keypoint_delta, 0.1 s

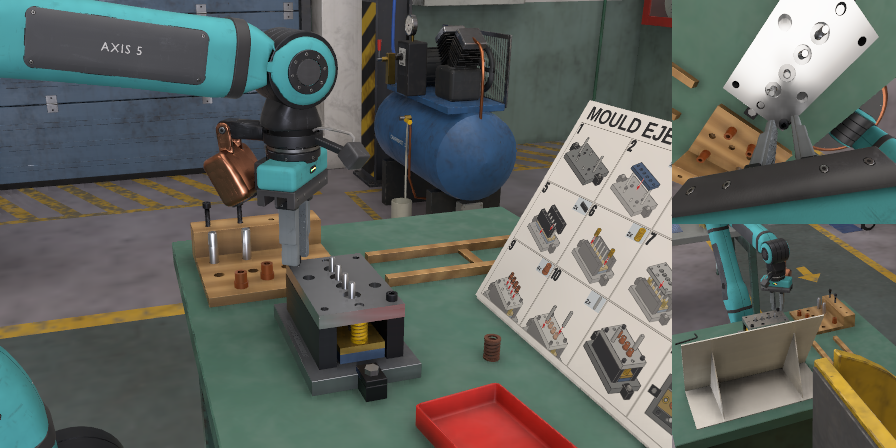R -52 328 822, -1 100 0, -33 0 -94, 21. Camera 431, 0 34 94, 100 1 0

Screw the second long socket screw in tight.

R501500501478499500520499497
